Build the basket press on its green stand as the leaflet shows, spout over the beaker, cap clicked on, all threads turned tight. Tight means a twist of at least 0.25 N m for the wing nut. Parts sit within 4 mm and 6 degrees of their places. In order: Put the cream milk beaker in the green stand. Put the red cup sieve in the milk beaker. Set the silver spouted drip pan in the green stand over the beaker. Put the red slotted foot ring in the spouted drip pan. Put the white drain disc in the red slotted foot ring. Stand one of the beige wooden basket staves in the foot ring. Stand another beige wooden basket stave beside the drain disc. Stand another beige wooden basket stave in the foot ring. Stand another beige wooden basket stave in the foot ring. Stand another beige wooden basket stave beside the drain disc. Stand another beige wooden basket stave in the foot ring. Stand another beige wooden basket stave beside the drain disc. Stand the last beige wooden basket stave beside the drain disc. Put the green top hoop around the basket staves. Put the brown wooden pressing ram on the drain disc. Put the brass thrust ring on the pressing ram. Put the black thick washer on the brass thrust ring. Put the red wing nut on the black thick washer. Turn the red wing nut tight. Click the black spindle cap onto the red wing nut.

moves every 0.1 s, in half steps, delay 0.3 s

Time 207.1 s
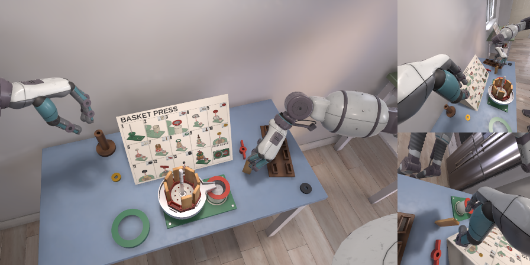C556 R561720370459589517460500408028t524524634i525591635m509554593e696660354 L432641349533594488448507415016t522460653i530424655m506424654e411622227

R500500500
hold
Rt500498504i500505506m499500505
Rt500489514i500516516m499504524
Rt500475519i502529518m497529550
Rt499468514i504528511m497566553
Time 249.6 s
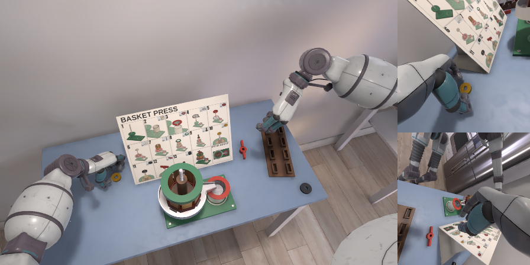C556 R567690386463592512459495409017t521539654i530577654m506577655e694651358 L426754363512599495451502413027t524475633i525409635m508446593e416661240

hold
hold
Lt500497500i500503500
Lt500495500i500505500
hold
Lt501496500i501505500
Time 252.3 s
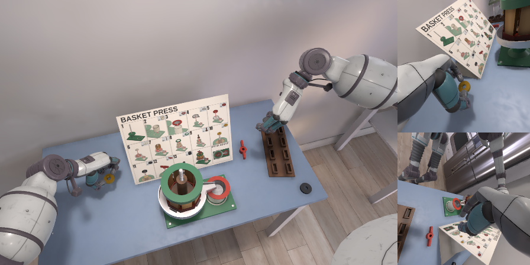C556 R567690386463592512459495409017t521539654i530577654m506577655e694651358 L428728349511599495445502416016t524468634i526418636m508445582e411648223

L562416473499520498500t502488495i502513494m500499498e497470487
L567418476499522498500e498470494
L575422480496522498500e499474506
L579426482496524498500e500478513
L582428485499524498500e501478517
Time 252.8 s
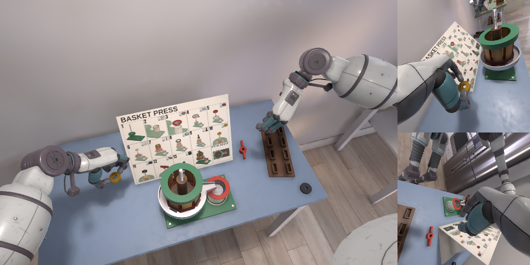C556 R567690386463592512459495409017t521539654i530577654m506577655e694651358 L443706341510599494432502426017t524468634i526418636m508444580e410640216

L586432487499524498500e501480522
L590436489499526498500e503480533
L594442491499528498500e503482540
L596448494499528498500e505480549
L598452496499528498500
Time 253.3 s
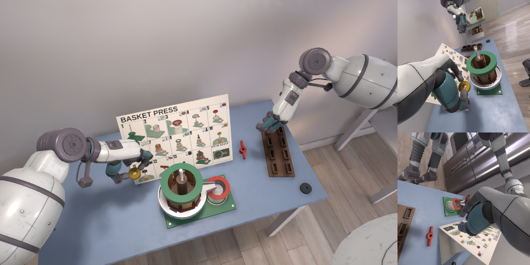C556 R567690386463592512459495409017t521539654i530577654m506577655e694651358 L464687337508599491418502442017t524468634i526418636m508444580e410634221

L599462498499528498500
L590478499499528498500
L576494500499524498500e513496560
L551504501499516498500e509496538
L523502500499508498500
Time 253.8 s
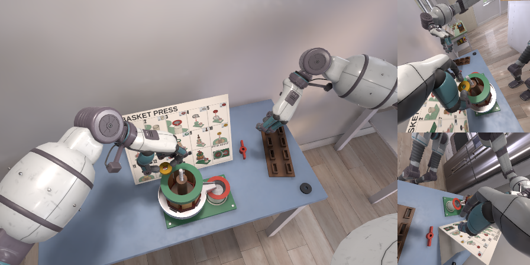C556 R567690386463592512459495409017t521539654i530577654m506577655e694651358 L489677336506599489406501465017t524468634i526418636m508444580e412630235

hold
L499500498
hold
L501504502
L500510503
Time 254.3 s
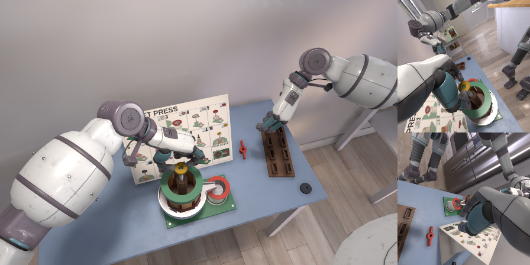C556 R567690386463592512459495409017t521539654i530577654m506577655e694651358 L496677336505599488404502472017t524468634i526418636m508444580e413630241

L500516503
L500516500
L500516500
L500516500
L500522500
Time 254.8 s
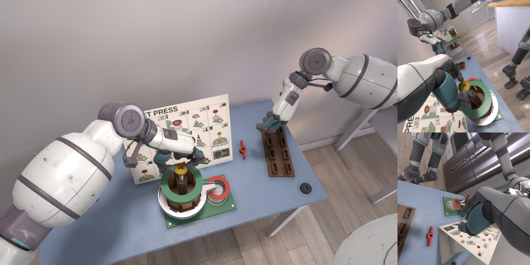C556 R567690386463592512459495409017t521539654i530577654m506577655e694651358 L496680336505599488404502472017t524468634i526418636m508444580e413631241

L500532500
L499544498502500499500e498516494
L499550498503500498500e498518494
L499544498
L500532500
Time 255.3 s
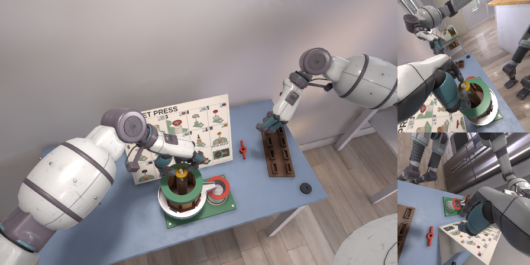C556 R567690386463592512459495409017t521539654i530577654m506577655e694651358 L496687336506599488404502472017t524468634i526418636m508444580e413635241

L500518500
L502510499t503487495i502514494m500500499
hold
hold
hold
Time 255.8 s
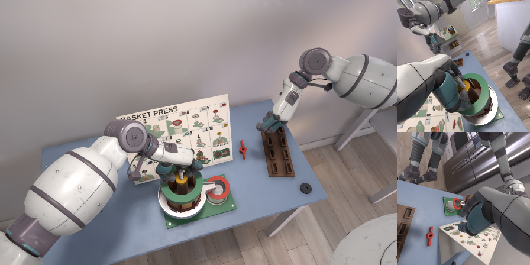C556 R567690386463592512459495409017t521539654i530577654m506577655e694651358 L496695336507599489404503472017t524468634i526418636m508444580e413638240

Rt500499500i500502501
Rt500489502i499514504m500494496
Rt500471503i496532504m501478473
Rt500456500i494540500m502479454
Rt501463497i493537494m502487449
Rt500474495m501498470
Rm501499487
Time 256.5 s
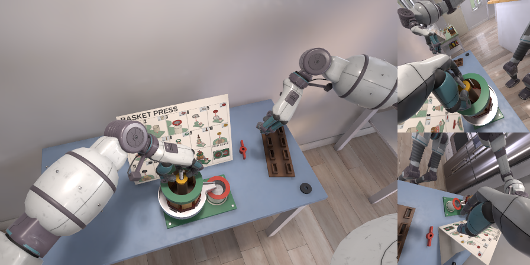C556 R567690386463592512459495409040t521521657i528601659m507561638e694651358 L496695336506599489404503472017t525468634i526418636m508444579e413638240

Rt500494498m500500494
hold
hold
hold
hold
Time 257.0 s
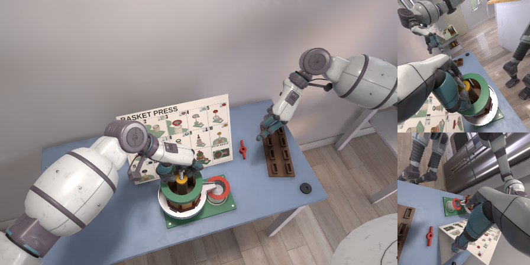C556 R567690386463592512459495409082t521487652i522626654m508554594e694651358 L496695336506599489404503472017t525468634i526418636m508444579e413638240

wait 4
R516522491t500510502i500496501 Lt501493498i501507497
R530544480t500513502i500493501 Lt499500500i500501500
R547566469498500497500t500515501i500491500e543496464 Lt500501500i500499500
R555576463498500494500t499512500i499493499e544494462
R561582458497500490500t500511500e544494462 Lt500502500i500498500
R563584457495502486500t500509499i500495499e536498465 Lt500502500i500498500
